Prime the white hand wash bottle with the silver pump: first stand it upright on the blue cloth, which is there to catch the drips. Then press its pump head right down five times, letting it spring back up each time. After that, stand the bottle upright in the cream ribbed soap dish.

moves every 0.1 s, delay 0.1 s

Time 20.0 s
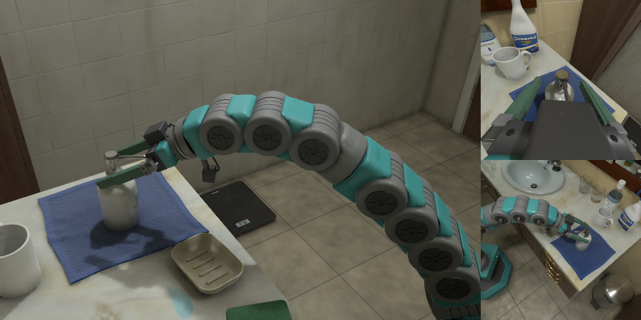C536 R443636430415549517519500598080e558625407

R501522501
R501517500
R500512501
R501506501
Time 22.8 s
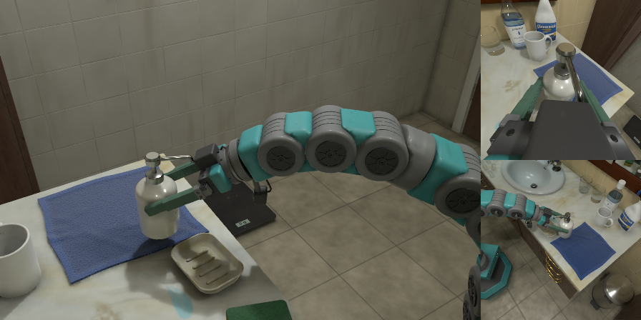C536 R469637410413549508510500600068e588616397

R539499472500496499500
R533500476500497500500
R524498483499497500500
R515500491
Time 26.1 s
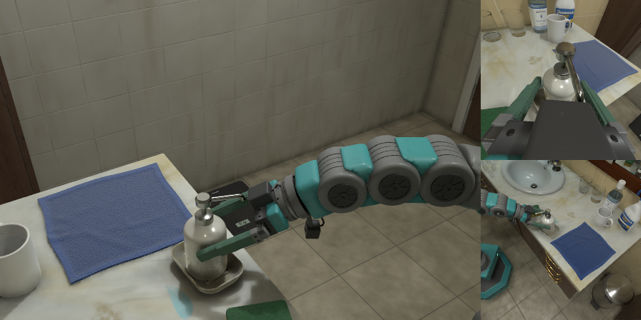C536 R485645398414550503504500600080e607616392

R524486500
R532481500
R537477500
R540476499
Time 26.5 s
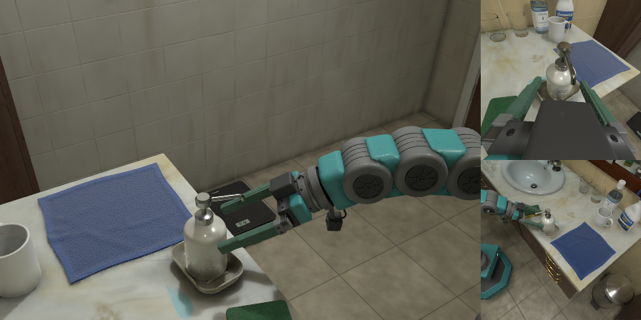C536 R495639398413550503504500600080e616615391

R538478499
R533479500
R527484500
R518489500
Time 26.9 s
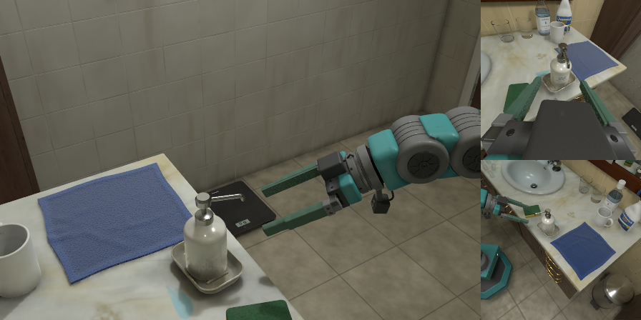C536 R513629397413550503504500600080e632613390

R511494501
hold
R501499501
hold
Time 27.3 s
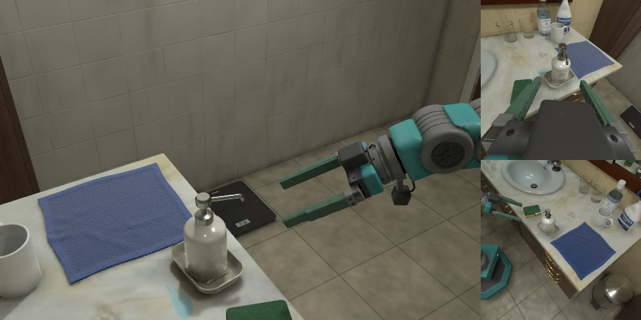C536 R517627397413550503504500600080e634613390

hold
hold
hold
hold
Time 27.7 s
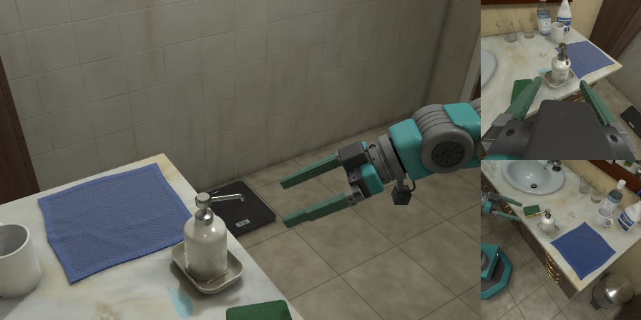C536 R517626397414550503504500600080e634613390

hold
hold
hold
hold
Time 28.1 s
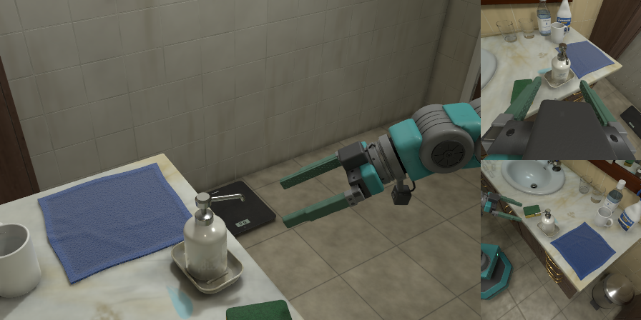C536 R517627397414550503504500600080e634613390

done
